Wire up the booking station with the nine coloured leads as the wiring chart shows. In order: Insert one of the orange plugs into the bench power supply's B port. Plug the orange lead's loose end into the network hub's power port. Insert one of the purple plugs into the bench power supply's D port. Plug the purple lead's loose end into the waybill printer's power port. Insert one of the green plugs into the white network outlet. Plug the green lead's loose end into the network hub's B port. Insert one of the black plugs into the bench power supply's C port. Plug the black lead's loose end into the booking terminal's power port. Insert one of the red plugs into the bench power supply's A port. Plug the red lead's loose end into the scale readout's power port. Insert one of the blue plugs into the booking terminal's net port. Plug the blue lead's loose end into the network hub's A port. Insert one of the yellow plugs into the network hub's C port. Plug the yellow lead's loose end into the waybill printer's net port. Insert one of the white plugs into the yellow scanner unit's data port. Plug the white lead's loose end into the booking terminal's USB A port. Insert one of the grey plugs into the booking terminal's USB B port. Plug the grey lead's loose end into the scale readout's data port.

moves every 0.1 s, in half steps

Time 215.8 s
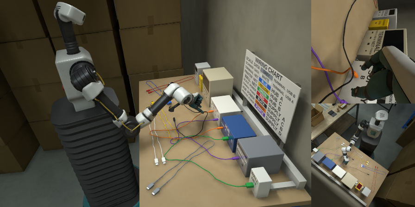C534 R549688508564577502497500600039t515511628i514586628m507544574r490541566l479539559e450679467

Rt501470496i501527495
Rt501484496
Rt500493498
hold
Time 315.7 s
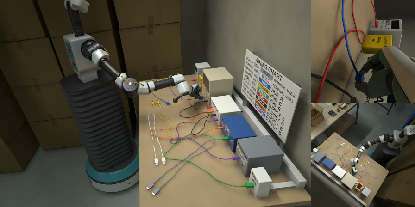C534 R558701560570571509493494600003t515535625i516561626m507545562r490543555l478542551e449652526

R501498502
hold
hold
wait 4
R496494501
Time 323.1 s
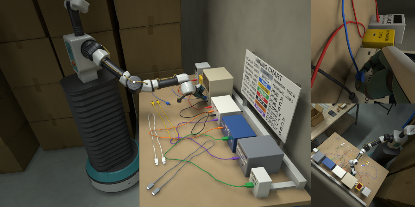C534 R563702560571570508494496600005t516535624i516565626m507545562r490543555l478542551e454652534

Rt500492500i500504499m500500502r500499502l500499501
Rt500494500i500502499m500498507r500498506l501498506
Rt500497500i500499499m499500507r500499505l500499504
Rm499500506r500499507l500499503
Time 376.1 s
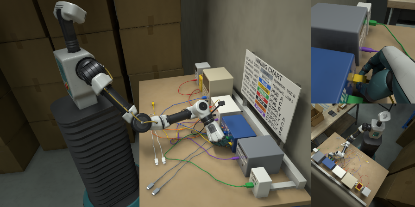C534 R572701445556583499496502400003t512534623i516558625m507546563r490543556l478542551e466668459

R497498502
Rt506532485
Rt504525490i505474488
Rt501509498i501491497
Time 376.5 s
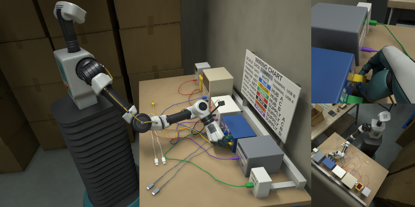C534 R572701445556583499496502400004t512533623i516559625m507546563r490543556l478542551e466668459

Rt500499500i500501500
Rt500497500i500503500
Rt500496500i500504500
hold
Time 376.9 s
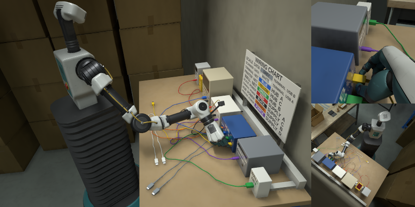C534 R572702445556583499496502400009t512530623i516562625m507546563r490543556l478542551e465668459

Ri499503500
Rt502499500m500501503r500499502l500499501
Rt502500501m500498507r500498506l501498505
Rt502500501m499498508r500499504l500498504
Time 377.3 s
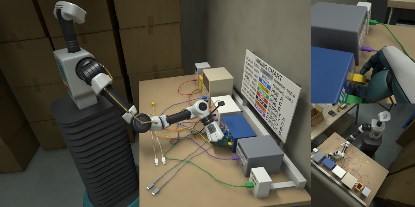C534 R572702445556583499496502400011t514528624i515565626m507544568r490541560l478540554e465668459

Rm499499505r500498506l501498506
Rt501500500m500501503r500499505
Rm500500502l501500504
Rm500500502l500500502
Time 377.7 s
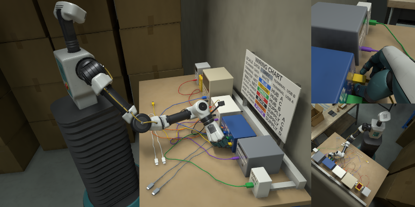C534 R572702445556583499496502400011t515529624i515565626m506544572r490540565l479539559e465668459

R493484501t500497500i500503500m500500502r500500501
R487466500m500500502
R475452504500494503500i500502500
R460448514499482506500
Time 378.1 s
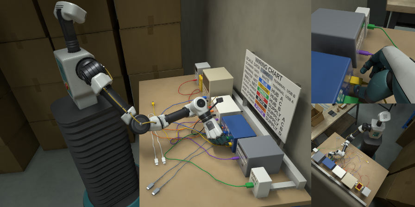C534 R569695446555583501499502400015t514526624i515568626m506544574r490540566l478539559e464667455

R450456530500466510500
R450472543498450514500
R454486554496442518500
R458496559495438519500
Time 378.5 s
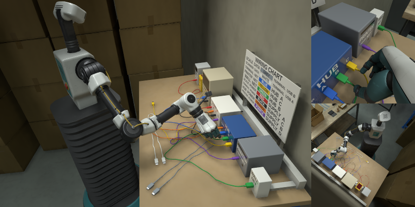C534 R559691455544588516532501405015t514526624i515568626m506544574r490540566l478539559e457661438

R460498562492438519500
R462498561491438517500
R463498563490438516500
R463500563488438514500
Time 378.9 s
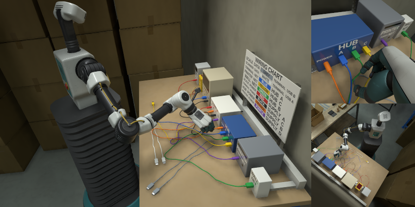C534 R550691468524594524569501428015t514526624i515568626m506544574r490540566l478539559e455652428

R461500564487438513500
R461500564486438511500
R463500565485438510500
R463500565485438507500
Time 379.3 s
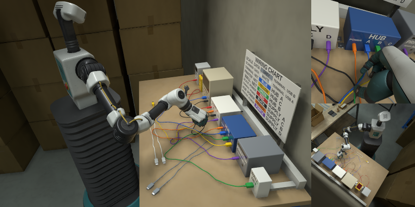C534 R542692480507598521593501464015t514526624i515568626m506544574r490540566l478539559e454649425

R463498565484438505500
R461500564482440504500
R461500567483440501500
R461500567482438499500
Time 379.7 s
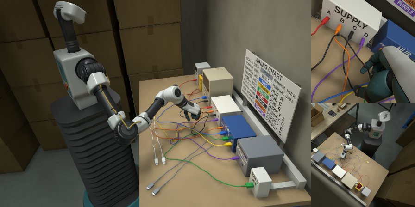C534 R534693493498600510600501505015t514526624i515568626m506544574r490540566l478539559e452658431

R460500565482438496500
R459502564481438495500
R458502559482438494500
R458500556484438492500
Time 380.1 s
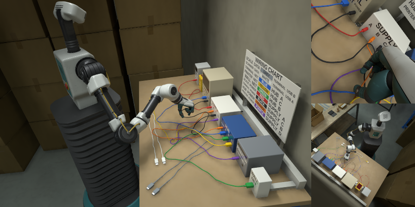C534 R526693504501600496588501547015t514526624i515568626m506544574r490540566l478539559e449670442

R456500550484438490500
R456502545486440488500
R457502539487440487500
R456502535489438486500
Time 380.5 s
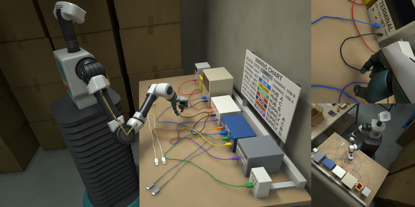C534 R518694513513599489561501579015t514526624i515568626m506544574r490540566l478539559e444676449

R456500532490438485500
R456502528492438483500
R457502524495440484500
R458502521496438482500
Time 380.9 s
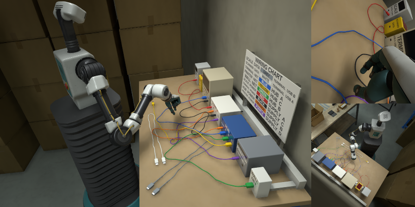C534 R510695518528596492523501597015t514526624i515568626m506544574r490540566l478539559e441676446

R458502518499438483500
R458502518501438482500
R459502520502440483500
R459502520504440482500
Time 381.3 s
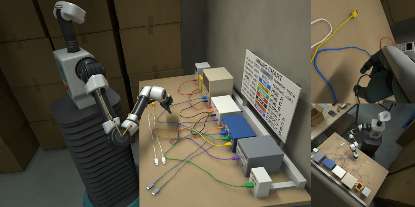C534 R502695522541591508480501598015t514526624i515568626m506544574r490540566l478539559e440670437

R461502518505438483500
R462502517508438484500
R462502517509438485500
R462504517512440486500
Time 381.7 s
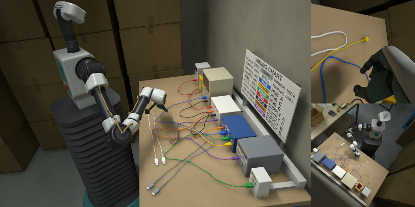C534 R494696526543585531440501580015t514526624i515568626m506544574r490540566l478539559e444662430

R465504517513440487500
R465504517514440489500
R465502517515438490500
R465502517515438493500
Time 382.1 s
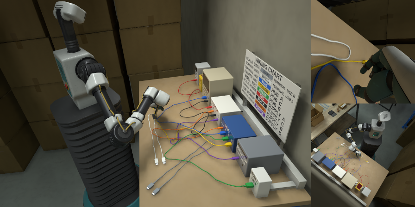C534 R487697529533578552415500553015t514526624i515568626m506544574r490540566l478539559e447660430

R470502516515442493500
R474502516515448496500
R478502515512458498500
R484502512509468498500
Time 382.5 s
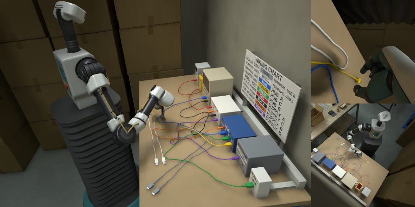C534 R481697533512571570401500517015t514526624i515568626m506544574r490540566l478539559e448668438

R489500509504480499500
R495498504502490499500
hold
R498498501
hold
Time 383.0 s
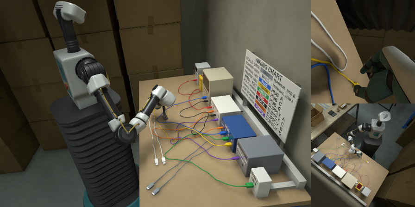C534 R480697533508569572401500510015t514526624i515568626m506544574r490540566l478539559e448670442

hold
hold
R500500503
hold
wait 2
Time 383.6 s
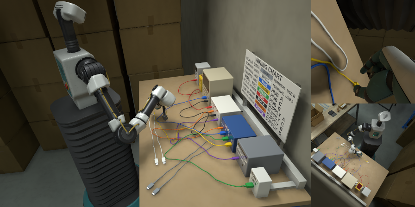C534 R480698533508569572401500510015t514526624i515568626m506544574r490540566l478539559e448671442

B501501505
B505505519
B509510537
B512513551
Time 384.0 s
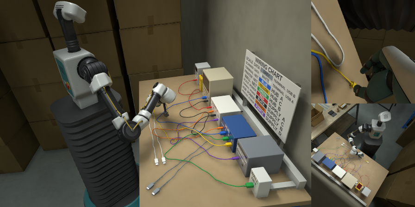C534 R479697543503569572400500503015t514526624i515568626m506544574r490540566l478539559e452671449

R503498510498500501500 B514515558
R501498504 B514515556
B511512544
B506507526
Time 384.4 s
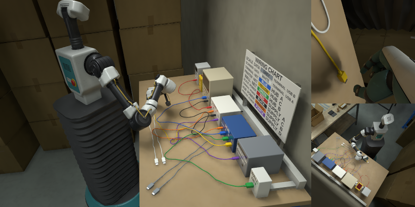C534 R476698566492570571401500489015t514526624i515568626m506544574r490540566l478539559e463671468

hold
hold
hold
hold
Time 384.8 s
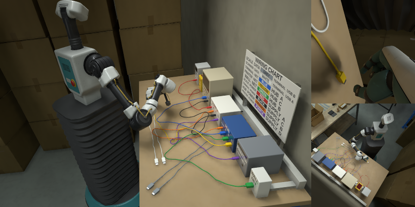C534 R476697565491569571401500488015t514526624i515568626m506544574r490540566l478539559e464670469

hold
hold
hold
hold
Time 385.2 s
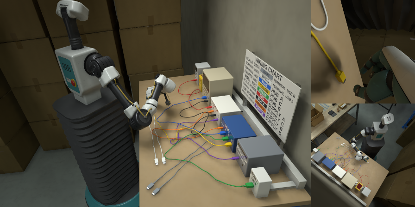C534 R476697565491570571401500488015t514526624i515568626m506544574r490540566l478539559e464671470

hold
R498524504500504500500
R496550508500506500500
R496560508500506500500
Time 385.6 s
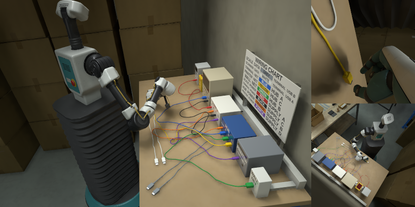C534 R476702566493569572400500490015t514526624i515568626m506544574r490540566l478539559e461674471

R497548505
R498532501499502498500
R498518501
R498508501
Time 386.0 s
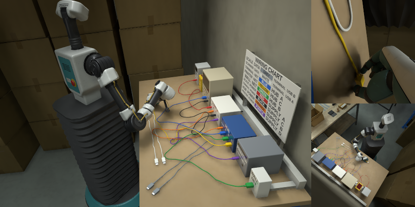C534 R475710566494569572400500492015t514526624i515567625m506544574r490540566l478539559e456678474

Rt501500500
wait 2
Rt501505500i501495500
hold
Rt501505500i501494500
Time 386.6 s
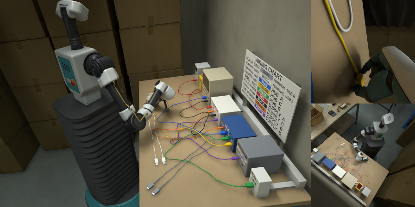C534 R475710566494569572400500492012t514528624i515566626m506544574r490540566l478539559e455678474

Rt501505500i501493500
Ri501493500
Rt500505500i501491499
Rt500505500i501490499
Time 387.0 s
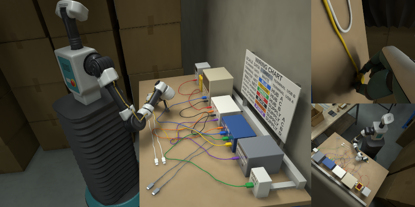C534 R475710566494569572400500492006t515533625i515564627m506544574r490540566l478539559e456678474

Rt500505500i501489499
Rt501505498i502489497
Rt502516494i504479492m500500498r500500498l501501498
Rt503526488i506469485m500500497r500500497
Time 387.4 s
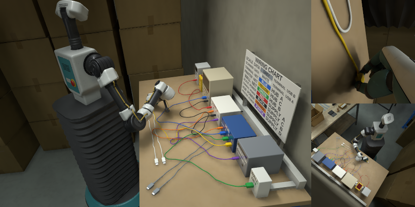C534 R475710566494569572400500492003t515535624i515562627m506544574r490540565l478539559e456678474

R504504502499502498500t504528487i507466483m500500497l501501497
Rm500500497r500500497
Rt503527488m500500497r500500497l500500498
Rm500500497l500500498
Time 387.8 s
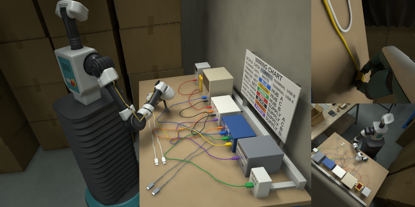C534 R475710566494569572400500492001t515536624i515561627m506544570r490540561l479540556e456677473

Rm500500497r500500497l500500498
hold
R503500500m500500497r500501497l500501498
R503490500
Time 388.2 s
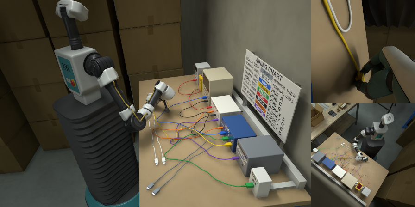C534 R475710566494569572400500492002t515536624i515561626m507544566r490541558l478541553e456677473

R501474502m500500497r500501498l500501498
R500446503t503525490i506470486m500500497r500501498l500501498
R497430502t502517494i504478491
R497432502t501512496i503482494m500501498r499501499
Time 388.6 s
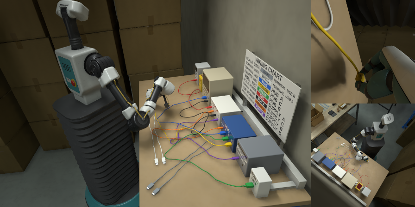C534 R475699566495570571400500493003t515534624i515560626m507544563r490542556l478542551e461673470

R497446502t502515495i503481493r499502499
R498468501t502515495i503483494
Rr500501500
hold
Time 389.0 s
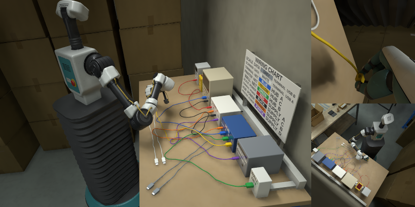C534 R475694566495570572400500493004t515534624i516560626m507545562r490543556l478542551e465669468

hold
B499499499
B497495494
R498498501 B494490487
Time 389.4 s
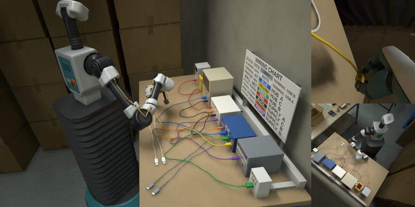C534 R476694565495570571400500493004t515534624i516560626m507545562r490543556l478542551e465669466

B490484480
B486479474
B483474468
B481470463
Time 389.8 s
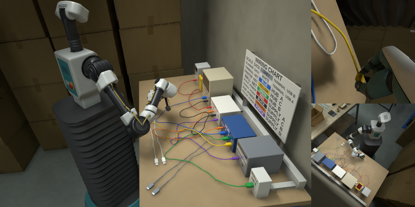C534 R481694546501570572400500502004t515534624i516560626m507545562r490543556l478542551e463669451

B478467458
B476465456
B475463453
B475463452
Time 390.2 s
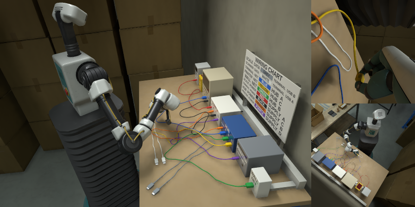C534 R486694515511570571401500515004t515534624i516560626m507545562r490543556l478542551e455669425

B475463452
B475464454
B477465456
B478468459
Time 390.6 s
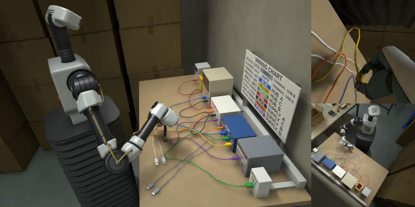C534 R486694484520569569404500528004t515534624i516560626m507545562r490543556l478542551e444669399

B480471462
B483474468
B487478473
B490484480
